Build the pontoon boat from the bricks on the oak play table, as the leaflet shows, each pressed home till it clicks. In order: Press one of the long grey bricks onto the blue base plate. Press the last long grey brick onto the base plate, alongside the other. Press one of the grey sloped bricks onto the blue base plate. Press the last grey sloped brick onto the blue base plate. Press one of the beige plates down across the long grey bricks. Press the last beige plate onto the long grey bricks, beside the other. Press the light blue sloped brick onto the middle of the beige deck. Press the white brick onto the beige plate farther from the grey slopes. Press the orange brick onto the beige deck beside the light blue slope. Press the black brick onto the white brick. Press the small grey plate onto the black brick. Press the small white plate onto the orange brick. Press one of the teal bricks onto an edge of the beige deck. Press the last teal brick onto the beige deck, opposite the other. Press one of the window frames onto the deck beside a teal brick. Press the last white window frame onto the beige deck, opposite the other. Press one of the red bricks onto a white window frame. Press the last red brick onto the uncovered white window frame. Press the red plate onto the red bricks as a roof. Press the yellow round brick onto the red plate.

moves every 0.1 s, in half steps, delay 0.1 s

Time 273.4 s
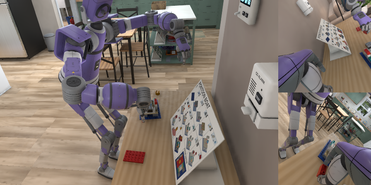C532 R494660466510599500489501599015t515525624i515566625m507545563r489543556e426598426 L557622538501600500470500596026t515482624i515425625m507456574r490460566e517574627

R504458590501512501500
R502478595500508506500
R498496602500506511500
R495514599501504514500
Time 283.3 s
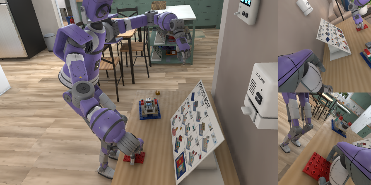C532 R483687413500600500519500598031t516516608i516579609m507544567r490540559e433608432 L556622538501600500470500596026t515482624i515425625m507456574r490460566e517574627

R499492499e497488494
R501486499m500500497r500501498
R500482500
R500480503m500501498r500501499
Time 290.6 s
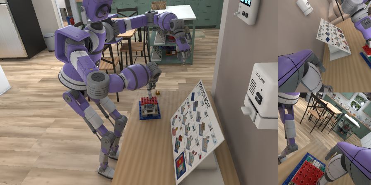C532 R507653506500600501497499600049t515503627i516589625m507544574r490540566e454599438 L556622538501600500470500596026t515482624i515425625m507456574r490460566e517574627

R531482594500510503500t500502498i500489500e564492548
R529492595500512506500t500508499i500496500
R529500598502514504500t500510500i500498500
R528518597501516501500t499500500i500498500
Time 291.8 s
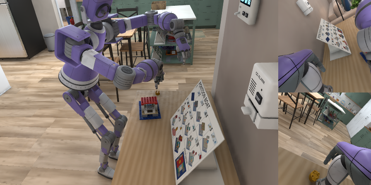C532 R520671551499600500528500596029t515516625i515576625m506544574r490540566e475610467 L557622538501600500470500596026t515482624i515425625m507456574r490460566e517574627

R500506500
hold
hold
R499514499
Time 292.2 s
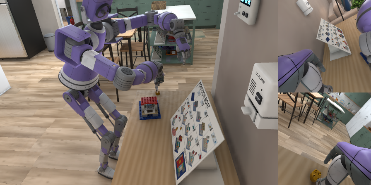C532 R520673551500600500528500596029t515516625i515577625m506544574r490540566e474610467 L557622538501600500470500596026t515482624i515425625m507456574r490460566e517574627

R499526499499502501500
R499536499
R500540500
R499538499e496514507
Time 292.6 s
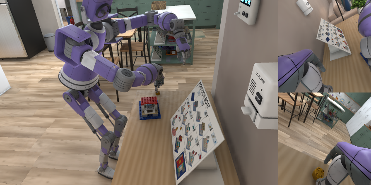C532 R520680551499600500529500596029t515516625i515577625m506544574r490540566e473614469 L557622538501600500470500596026t515482624i515425625m507456574r490460566e517574627

R500526500
R500514500
hold
hold
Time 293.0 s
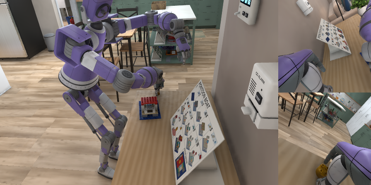C532 R519683551499600500529500596029t515516625i515577625m506544574r490540566e473615470 L557622538501600500470500596026t515482624i515425625m507456574r490460566e517574627

Rt500503500i500497500
Rt500505500i500495500
Rt500505500i500495500
Rt500505500i500495500
Rt500504500i500495500
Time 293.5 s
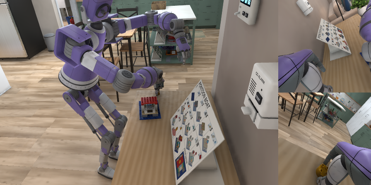C532 R519683551499600500529500596021t515522625i515572626m506544574r490540566e473615470 L557622538501600500470500596026t515482624i515425625m507456574r490460566e517574627

Rt500504500i500495500
Rt500505500i500495500
Rt500505500i500494500
Rt500506498i500494498m500500499
Rt501512496i502488496m501500497r500500497
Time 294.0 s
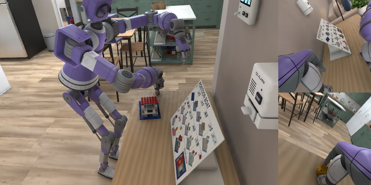C532 R519683551499600500529500596016t515525625i515568626m506544574r490540566e473615470 L557622538501600500470500596026t515482624i515425625m507456574r490460566e517574627

Rt501517495i502483495
Rm500500497r500500497
Rm500500497r500500497
Rm500500497
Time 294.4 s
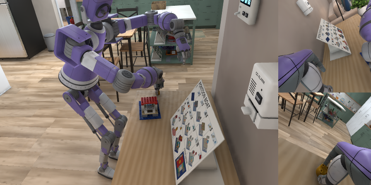C532 R519683551499600500529500596015t515526624i515567625m506544570r490540561e473615470 L557622538501600500470500596026t515482624i515425625m507456574r490460566e517574627

Rm500500497r500500497
R500498500
R500482500m500500497r500501497
R500462500
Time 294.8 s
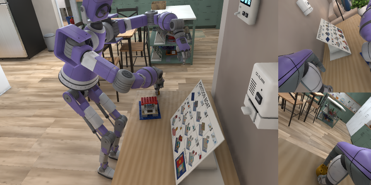C532 R519682551499600500529500596015t515526624i515567625m507544567r490540559e473615469 L557622538501600500470500596026t515482624i515425625m507456574r490460566e517574627

R496434502500492500500m500500497r500501498
R492416500500484497500
R488414478499480499500e506450467
R487420450500480500500i503484495m500501499r500502499e494452454
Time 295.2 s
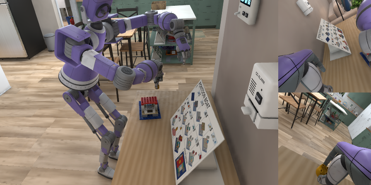C532 R518666550501600500520500598015t515526624i515567625m507544564r490541557e475607465 L557622538501600500470500596026t515482624i515425625m507456574r490460566e517574627

R488438421500484503500e478464439
R489454408500488503500e466474436
R489464403500490503500e459480438
R490466398500490503500e455480439
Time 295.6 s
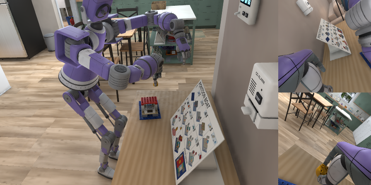C532 R515655532500600500510500599015t515525624i516567625m507545563r490543556e468600451 L557622538501600500470500596026t515482624i515425625m507456574r490460566e517574627

R486474397500490503500e451484444
R479480396500492503500e447486445
R468488402500490503500e441490449
R458498407500490503500e439494451
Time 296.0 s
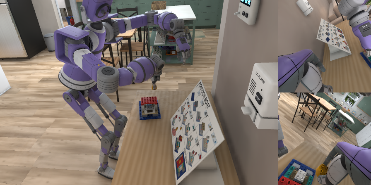C532 R509650508499600500502500600015t515525624i516567625m507545563r490543556e456597440 L557622538501600500470500596026t515482624i515425625m507456574r490460566e517574627

R459512427499490501500
R464526445499492501500
R480530471
R494530489
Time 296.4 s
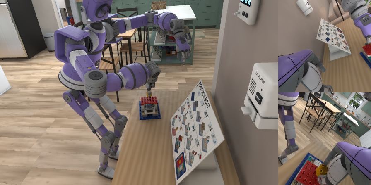C532 R503654498499600500498500600015t515525624i516567625m507545563r490543556e447598434 L556622538501600500470500596026t515482624i515425625m507456574r490460566e517574627

R501520499
hold
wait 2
R499502501500502500500
R500506503501504501500
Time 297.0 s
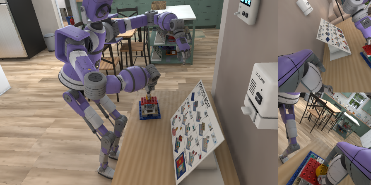C532 R503657498499600500498500600015t515525624i516567625m507545563r490543556e447599434 L557622538501600500470500596026t515482624i515425625m507456574r490460566e517574627

hold
R500506500t503517495
R500506500
R500508500
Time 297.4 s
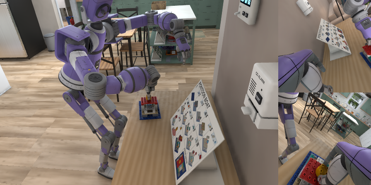C532 R503658498498600500500500600015t516526624i516567625m507545563r490543556e447600434 L557622538501600500470500596026t515482624i515425625m507456574r490460566e517574627

R500510500
R500514500
R500520500t501516496
R501524499
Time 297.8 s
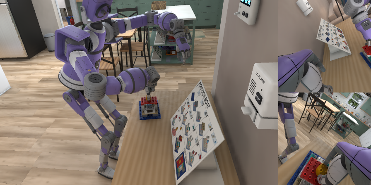C532 R503659499498600501500499600015t516526624i516566625m507545563r490543556e447601435 L556622538501600500470500596026t515482624i515425625m507456574r490460566e517574627

hold
R499516499
hold
hold
R499520499
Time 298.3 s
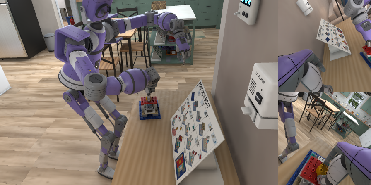C532 R503660499499600500500500600015t517525624i516566625m507545563r490543556e447601435 L556622538501600500470500596026t515482624i515425625m507456574r490460566e517574627

R499522499
R499524499
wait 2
R499516499
R497510497
R499504499
R499500499t500513497i501488497
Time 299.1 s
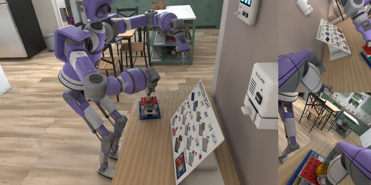C532 R503660499498600500500500600015t516525624i516566625m507545563r490543556e447601435 L556622538501600500470500596026t515482624i515425625m507456574r490460566e517574627

Rt500504499i500496499
Rt501500500i500501500
Rt501499500
Rt501498500i501501500
Rt501498500i501502500
Rt500496500i500504500
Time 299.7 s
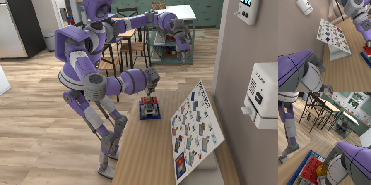C532 R503660499498600500500500600019t516523624i516569625m507545563r490543556e447601435 L557622538501600500470500596026t515482624i515425625m507456574r490460566e517574627

Rt500496500i500503500
Rt500496500
Rt500499500i500502500m500499504r500499504
R500498500t499500500i499502500m500499507r500499505
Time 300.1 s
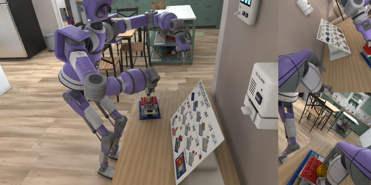C532 R503660499498600500500500600025t516519624i516573625m507544564r490543557e447602435 L557622538501600500470500596026t515482624i515425625m507456574r490460566e517574627

R500490500t499500500i499502500m500499507r500499505e503488497
R500478500m500500506r500499505
R500464500i500501500r500499505
R500458500m500500503r500499504
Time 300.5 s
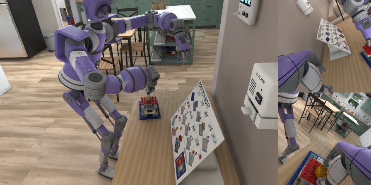C532 R503654498498600500500500600025t515519624i515575625m507544573r490541565e447599434 L557622538501600500470500596026t515482624i515425625m507456574r490460566e517574627

R500470500
hold
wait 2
Rt504501501i500505501m500500501
Rt527515499i501520499m499499515r500499507
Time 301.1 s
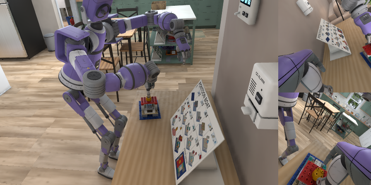C532 R503652498498600500500500600026t516519624i515576625m507543574r490540566e447597433 L557622538501600500470500596026t515482624i515425625m507456574r490460566e517574627

Rt548536487i505541492m497529545r498508533
Rt546555469i507551481m497581543r495550553
Rt519563457i509544475m499601511r492593529
Rt493550463i507524482m501572484r493592494
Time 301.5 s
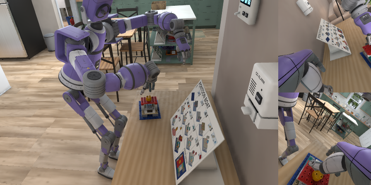C532 R503652498498600500500500600034t570564604i521626613m503599627r486569617e447597434 L557622538501600500470500596026t515482624i515425625m507456574r490460566e517574627

Rt486529479i504510491m501529483r498553477
Rt493509494i500499501m500506495
Rt497494506i494477518m499480512r501495504
Rt493479513i491445528m499432515r503451521
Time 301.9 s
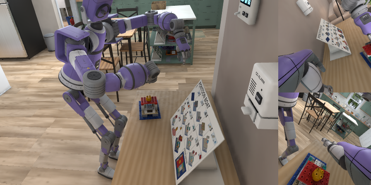C532 R503652498498600500500500600026t560601575i525639602m504646608r482643600e447597434 L557622538501600500470500596026t515482624i515425625m507456574r490460566e517574627

Rt482465512i493420520m501405482r506409501
Rt470457500i497437506m503427454r507413461
Rt473465493m502469456r505453451
Ri500492498m501494480
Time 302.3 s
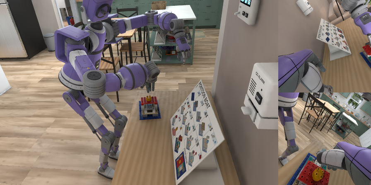C532 R503652498498600500500500600000t531555585i517551625m506545581r490541579e447597433 L557622538501600500470500596026t515482624i515425625m507456574r490460566e517574627

Rt492491497i500498499m500499494r500499492
Rr500500494
R501504499499500499500t498499498
R504512498
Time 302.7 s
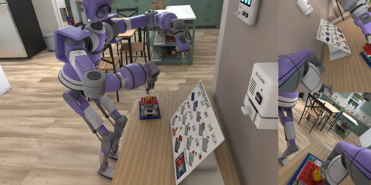C532 R503652498498600500500500600000t524544583i517548625m506544575r490540568e447597434 L557622538501600500470500596026t515482624i515425625m507456574r490460566e517574627

R504516498500500497500t499500498
R504518498
R501520499t499501498i500502501
R499524499i500502501
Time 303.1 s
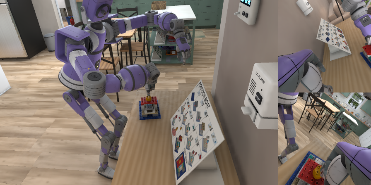C532 R504655498500600500500500600000t523543582i517546624m506544575r490540566e447599434 L557622538501600500470500596026t515482624i515425625m507456574r490460566e517574627

R499522499t499501499
R500522497
R498524496i499504501
hold
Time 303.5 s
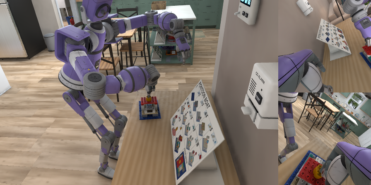C532 R504657499500600501500499600000t521544581i518544623m506544575r490540566e447600434 L556622538501600500470500596026t515482624i515425625m507456574r490460566e517574627

R498518493
R498508490i499505502
R498498493497500500500
R498488496i499504502
